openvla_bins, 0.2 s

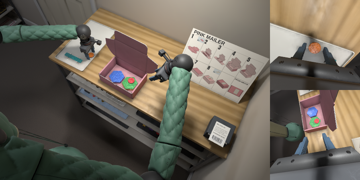R 101 -78 1033, -49 15 86, 56 -70 44, 50. L -303 -243 1374, 1 48 88, -40 81 -44, 58. Base. Camera 1095, -2 -48 -87

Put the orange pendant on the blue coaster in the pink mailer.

128 128 128 128 128 128 115 128 128 128 128 128 128 80 128 128 128
